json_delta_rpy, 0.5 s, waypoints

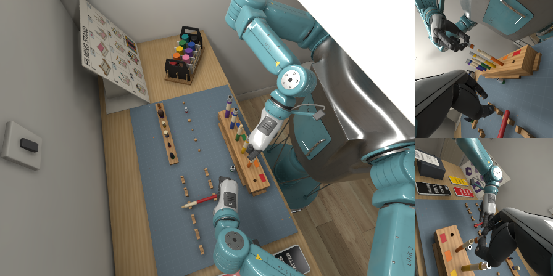R 391 105 186, 0 0 -100, 75 66 0, 0, tips 18 35 106, 19 56 108, 7 44 65. L 500 185 89, 18 -36 -92, 32 90 -29, 10, tips 15 -29 124, 15 -65 125, 6 -44 73. Base. Camera 560 313 717, -5 -45 -89, -99 11 0

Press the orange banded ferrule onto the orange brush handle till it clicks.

{"right": {"position": {"x": -0.1, "y": -0.3, "z": -0.4}, "rotation": {"roll": -0.2, "pitch": -0.2, "yaw": 0.3}, "thumb": {"thumb_x": 0.3, "thumb_y": 3.6, "thumb_z": -1.3}, "index": {"index_x": 0.1, "index_y": -2.9, "index_z": -2.0}, "middle": {"middle_x": 0.0, "middle_y": 0.0, "middle_z": 0.3}}, "left": {"position": {"x": 66.5, "y": 18.5, "z": -6.3}, "rotation": {"roll": 19.6, "pitch": 22.6, "yaw": 23.7}, "grip": 0.10, "thumb": {"thumb_x": 0.1, "thumb_y": 0.2, "thumb_z": 0.0}, "index": {"index_x": -0.3, "index_y": 0.3, "index_z": -0.1}, "middle": {"middle_x": 0.0, "middle_y": 0.9, "middle_z": 0.6}}, "base": {"forward": -0.1, "left": 0.1, "turn_left": 0.0}}
